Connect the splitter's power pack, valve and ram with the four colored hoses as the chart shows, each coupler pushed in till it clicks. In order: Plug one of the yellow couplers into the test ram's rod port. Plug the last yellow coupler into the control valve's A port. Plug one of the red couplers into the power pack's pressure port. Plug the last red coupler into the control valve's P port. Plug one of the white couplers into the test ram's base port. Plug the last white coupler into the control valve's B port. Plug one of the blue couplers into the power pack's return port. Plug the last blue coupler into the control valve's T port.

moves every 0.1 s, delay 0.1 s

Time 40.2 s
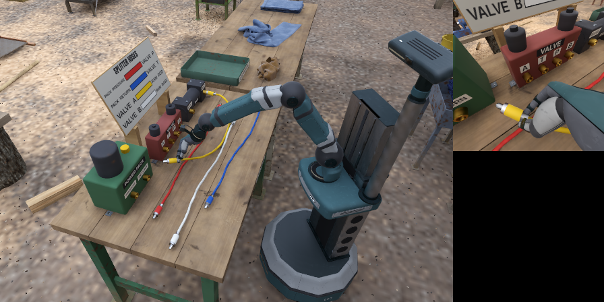C543 R449745498456571445473548583001t515535624i516558625m507545563e562658493

R524502520485529493500
R521502519486529493500t504530486i506471486
R512504517489524494500
R503505516492518495500
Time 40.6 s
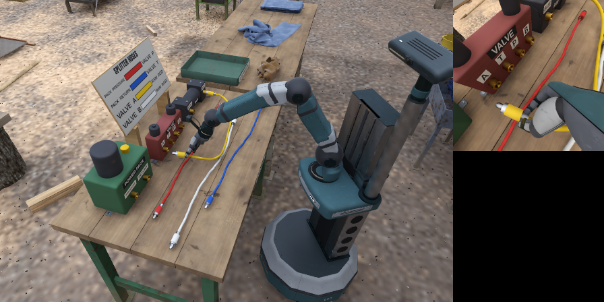C543 R458745506441565452511566575001t514535624i516558625m507545563e567655494

R494507513496511497500
R489506509498505499500
R491503504
R496500502500501500500
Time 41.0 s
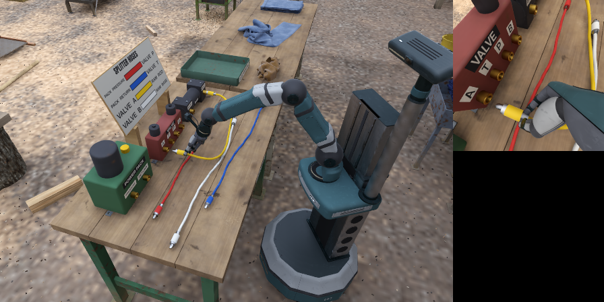C543 R455748510437565457524569568001t514535624i516558625m507545563e563657496

hold
hold
R495500502500500498500
R489500504499501497500
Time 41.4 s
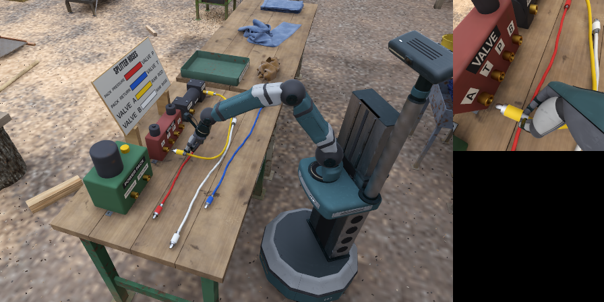C543 R455747511437565457524569568001t514535624i516558625m507545563e562658496

R486500505
R487500505500501499500
R489500505500500499500
R489500504
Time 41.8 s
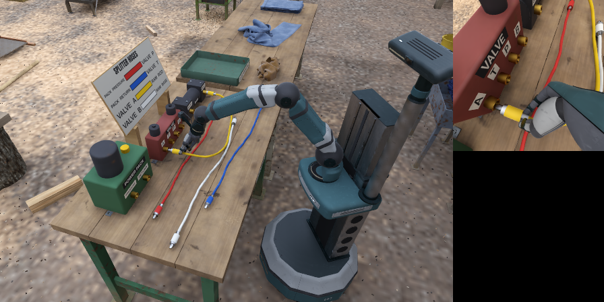C543 R449748513438566457527569567001t514535623i516558625m507545563e558661497

R489499503
R487497503
R487498502
R485498502
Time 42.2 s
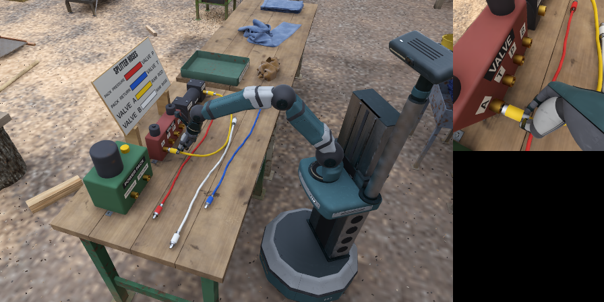C543 R446748514440567457529568567000t512536623i516559625m507545563e554665498

R483497503
R483497503
R483498503
hold
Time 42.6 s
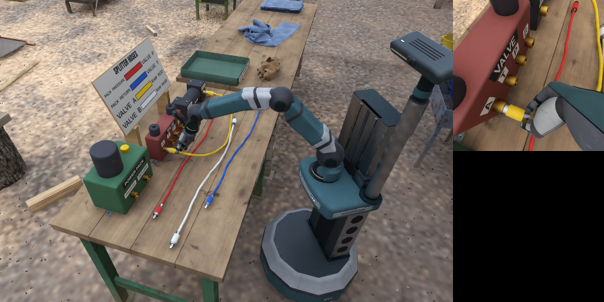C543 R445747514441568457530568567000t511538623i515560626m507545563e552666499

hold
R490499501
R496500500
R501500498
R505501497
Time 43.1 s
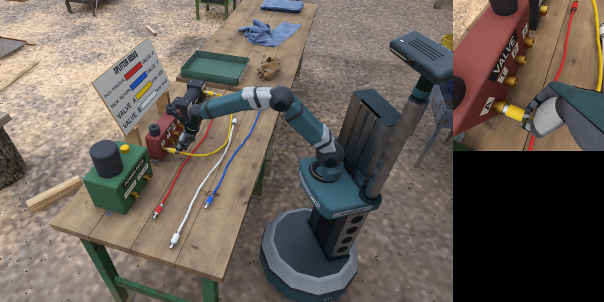C543 R445747514439567457529569567000t512537623i515560626m507545563e554665498

hold
R503500498
R503500497500499500500
hold
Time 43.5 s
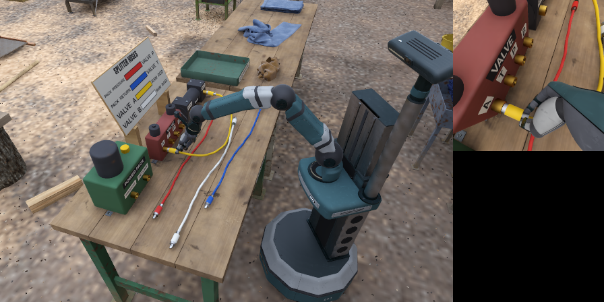C543 R446748514438566457528569567000t514537623i516559625m507545563e554664498

R501499500500500500500
hold
hold
hold
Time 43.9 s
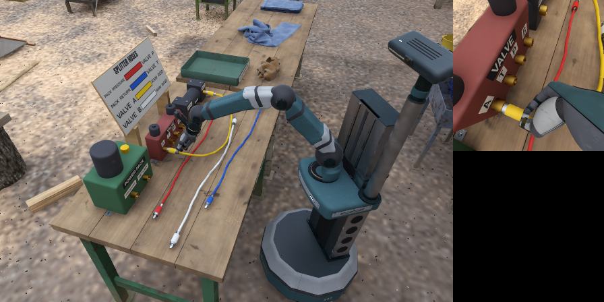C543 R445748513439566457527569567000t514537623i516559625m507545563e555664498

R500499500
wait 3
Rt505529487i506469484
R502500499t504525489i505473487m500500501
R502500498t503509497i502488495m500498503
R502500498t501493500i499505499m500500506
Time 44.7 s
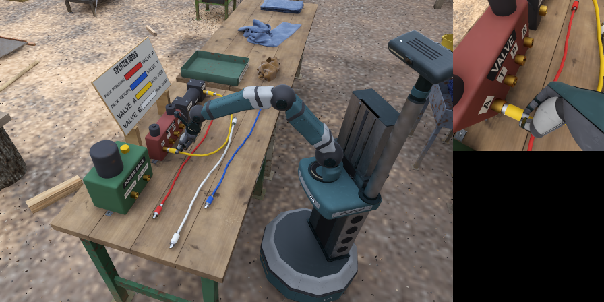C543 R446748513438566457527569567000t514537623i516559625m507545564e555664498

R503499499t501488501i499510500m499499509
R506493502t501487501i499511500
R509486504501499500500m500500505
R508479499502494501500t500497500i500502500m500500502
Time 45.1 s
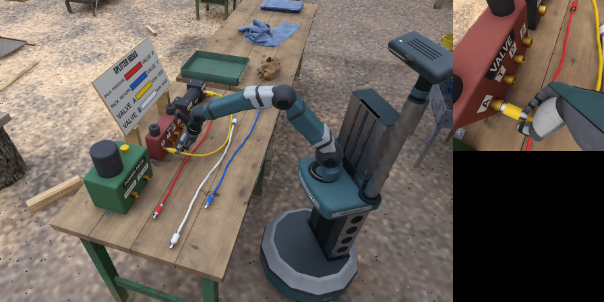C543 R447747513438566457527569567013t515527624i515568625m506543572e556663498

R505475491505488502500i500499500
R499476477508479504500m500500501
R493480465510471505500
R488485454512467506500
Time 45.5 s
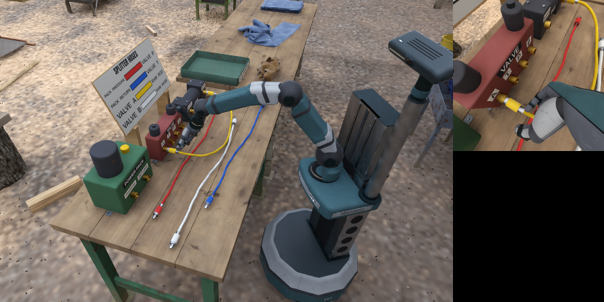C543 R449736508446568450509563577017t515524624i515570625m506543574e561658495

R485490448513466506500
R485495444513465506500
R485498441514465507500
R485500440514466508500
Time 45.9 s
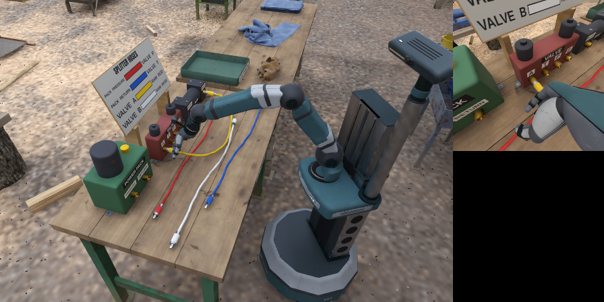C543 R443733486468575442464547581017t515524624i515570625m506543574e559659489

R486503440514467508500
R487509443515467509500
R488515446516468509500
R489520451516469510500
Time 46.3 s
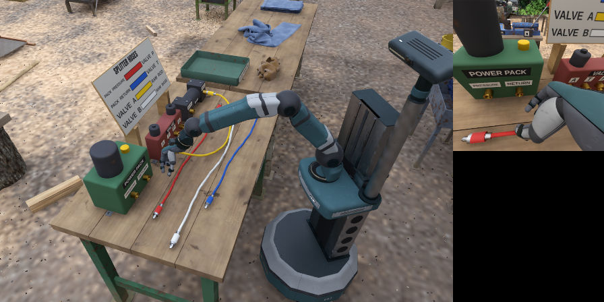C543 R438736463485584448425525561017t515524624i515570625m506543574e554663482

R490524456515471510500
R493523466513477509500
R496520475510483507500
R498513485506490504500
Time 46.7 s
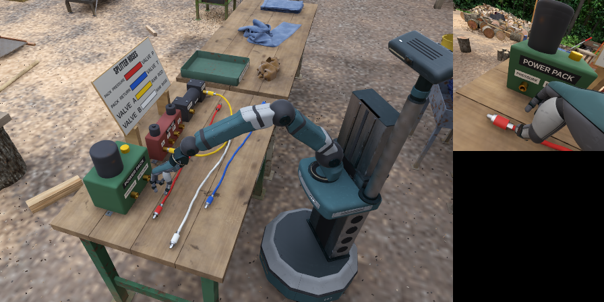C543 R435744449492592461406506534017t515524624i515570625m506543574e551668477

R499507492503495502500
R499503497
hold
hold
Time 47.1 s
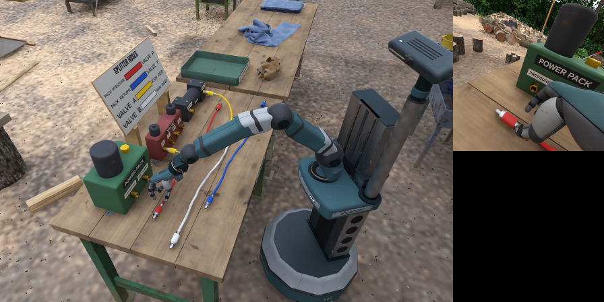C543 R434748445492594466403500524017t515524624i515570625m506543574e549670475

hold
hold
hold
R501500500
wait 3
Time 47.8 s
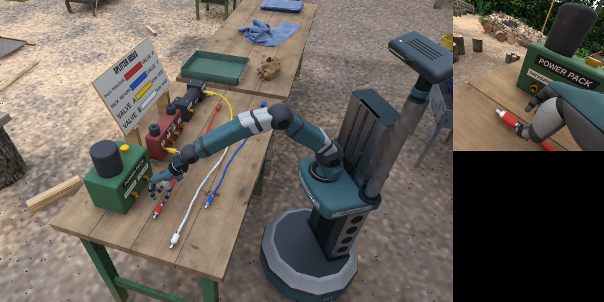C543 R435748445492593466403500525017t515524624i515570625m506543574e549669475

R500507500t500503500i500496500
R500514500
R500518500t500503500i500496500
R500518500500500501500t500503500i500496500
R501517501i500496500
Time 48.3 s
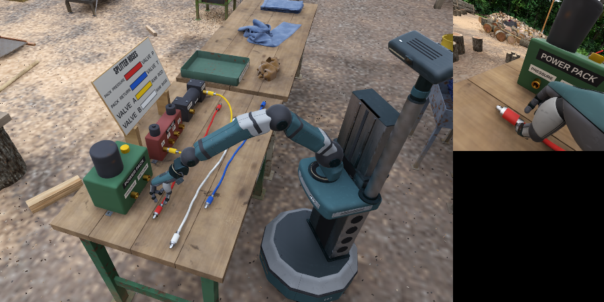C543 R435753445492594466403501525013t516527624i516566625m506543574e548671475

R500514501t500503500i500496500
R500508500t499503500i500496500
Rt499503500i500496500
Rt499503500i500495500
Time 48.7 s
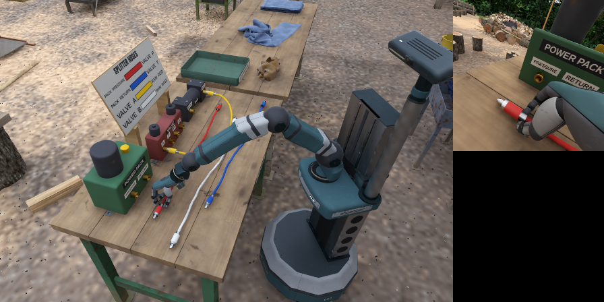C543 R435758445491593466403500525008t516530624i516562625m506543574e546673475

Rt500498500i500495500
Rt500499500i500498500
Rt501511497i502489496m500500499
Rt503525492i504480491m500500497
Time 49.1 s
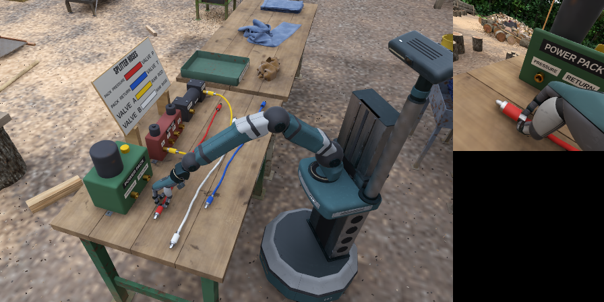C543 R435758445491593465403500525006t515529624i516558626m506543574e546673475

Rt504533486i506473485
Rt504531487i505471485m500500497
Ri503471484m500500497
Rm500500497
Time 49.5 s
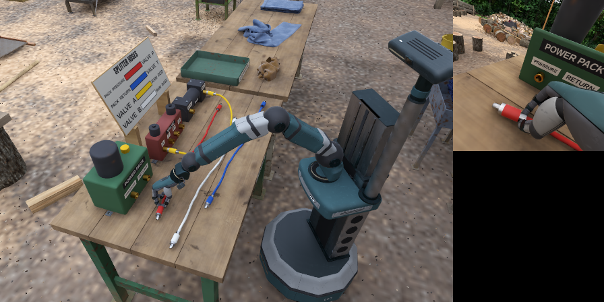C543 R435758445491593465403500525001t514533624i516556625m506543571e546673475

Rt505530487m500500497
Rm500500497
hold
R500498500m500500497
R500491500
